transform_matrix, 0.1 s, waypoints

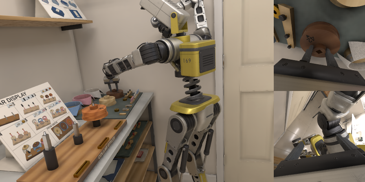R 176 -161 393, -72 -24 -64, -69 19 70, 110. L 658 77 67, 26 -27 -93, 71 70 0, 41. Base. Camera -732 933 467, 76 -59 -26, -63 -77 -11
right matrix: 0.048 -0.687 -0.725 0.176 -0.951 0.190 -0.243 -0.161 0.305 0.701 -0.645 0.393; gripper: 0.110
left matrix: -0.650 0.713 0.263 0.658 0.661 0.701 -0.268 0.077 -0.375 0.000 -0.927 0.067; gripper: 0.041
base: 0.000 0.000 0.000

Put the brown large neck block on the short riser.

right matrix: 0.040 -0.686 -0.727 0.176 -0.952 0.196 -0.236 -0.161 0.304 0.701 -0.645 0.392
left matrix: -0.652 0.712 0.262 0.659 0.660 0.703 -0.267 0.077 -0.374 -0.002 -0.927 0.068; gripper: 0.031
